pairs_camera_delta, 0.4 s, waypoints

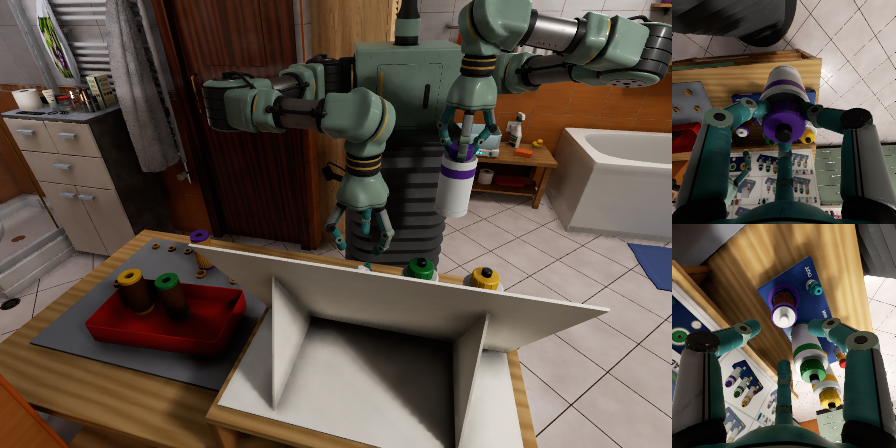R 50 31 669, 2 83 55, 96 -16 22, 61, tips 0 -39 147, 34 19 146, -33 19 146. L 265 -156 722, 2 83 56, 98 -12 15, 37, tips 0 25 143, 22 -11 144, -26 -13 145. Base. Camera 626, -2 -83 -55

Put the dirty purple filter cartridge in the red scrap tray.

R: position x=-1 y=+0 z=+0 grip=+1 thumb thumb_x=+0 thumb_y=-1 thumb_z=+0 index index_x=+0 index_y=+0 index_z=+0 middle middle_x=+0 middle_y=+0 middle_z=+0 | L: position x=-2 y=+0 z=+0 grip=-15 thumb thumb_x=+0 thumb_y=-27 thumb_z=-16 index index_x=-36 index_y=+17 index_z=-25 middle middle_x=+42 middle_y=+21 middle_z=-31 | base forward=+0 left=+0 turn_left=+0.0
